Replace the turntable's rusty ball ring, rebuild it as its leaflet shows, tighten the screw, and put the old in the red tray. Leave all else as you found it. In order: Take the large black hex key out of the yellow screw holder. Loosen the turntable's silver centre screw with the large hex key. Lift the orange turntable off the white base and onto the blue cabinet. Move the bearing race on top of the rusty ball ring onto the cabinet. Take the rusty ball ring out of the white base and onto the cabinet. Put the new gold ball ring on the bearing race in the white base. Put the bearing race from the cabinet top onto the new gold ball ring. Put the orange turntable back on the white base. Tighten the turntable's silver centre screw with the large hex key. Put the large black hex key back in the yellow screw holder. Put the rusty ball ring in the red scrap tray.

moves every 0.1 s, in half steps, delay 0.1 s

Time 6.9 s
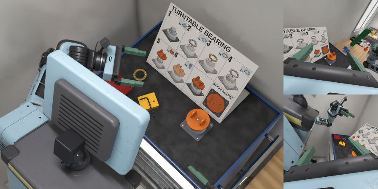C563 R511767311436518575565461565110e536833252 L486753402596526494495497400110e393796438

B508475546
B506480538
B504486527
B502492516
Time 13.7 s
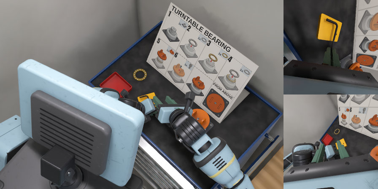C563 R500780387460550577588543518041e566785290 L492822393543585530584450521004e402801405

L497452512511544509500
L497472514513554509500
L497482516515558507500
L497484516518558505500
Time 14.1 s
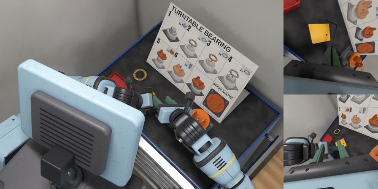C563 R500780387460550577588543518041e566785290 L491815396547586522588456484004e398793410

L497486514518558503500
L497486514518558501500
L497488514520558500500e471488508
L497486514522558500500
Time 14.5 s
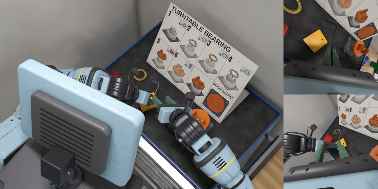C563 R500780387460550577588543518041e566785290 L491812398552585513576461448004e393789413

L497488514522556498500
L497486514522556496500
L495488516523556494500
L495486516525556492500
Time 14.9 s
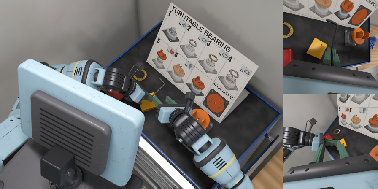C563 R500780387460550577588543518041e566785290 L490810401557582503546471416004e387786414

L497486514525554492500
L497484514525554490500
L497486514525554488500
L497486516527554486500
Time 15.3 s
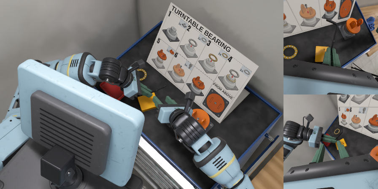C563 R500780387460550577588543518041e566785290 L489806404562578493507486401004e382784415

L497486514529552484500
R500502502 L495484514529552484500
R493508514 L495486514529550482500
R484518527 L497486516530550480500
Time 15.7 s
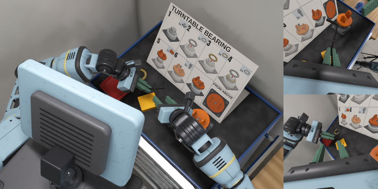C563 R500781387460550577589543518041e566785290 L488803408566573484468508406004e378783416

R477528540 L497486516530548478500
R474532548 L495484516530548478500
R475530544 L497488512528542480500
R479524537 L497490510523532482500
